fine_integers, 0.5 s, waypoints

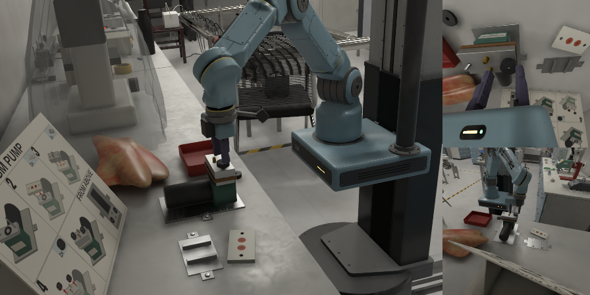R 535 367 136, -1 0 -100, -13 99 0, 40. Camera 754 1292 570, -21 -89 -40, -96 26 -8
53477,36670,13624,2117,-31294,10,4010

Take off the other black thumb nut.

54979,36270,13653,-15299,-27374,-43,4008
